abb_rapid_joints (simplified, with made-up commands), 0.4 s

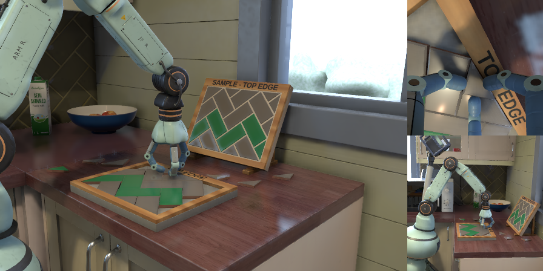R joints 10 13 115 7 42 44, 404 -60 28, 2 4 -100, 52 -85 -3, 25, tips 0 -21 133, 18 10 133, -17 9 132. Torso joints 232. Base. Camera -263 -803 359, 71 66 -22, 68 -73 1
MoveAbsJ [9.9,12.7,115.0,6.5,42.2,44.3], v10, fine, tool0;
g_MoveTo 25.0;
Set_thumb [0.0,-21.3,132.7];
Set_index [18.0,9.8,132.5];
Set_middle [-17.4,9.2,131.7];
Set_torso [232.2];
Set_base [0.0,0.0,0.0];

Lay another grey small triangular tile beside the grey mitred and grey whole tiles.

MoveAbsJ [9.9,12.3,114.9,6.4,42.8,44.4], v10, fine, tool0;
g_MoveTo 25.4;
Set_thumb [0.0,-22.4,132.7];
Set_index [19.0,10.8,132.6];
Set_middle [-18.4,10.2,131.6];
Set_base [0.2,0.1,0.0];
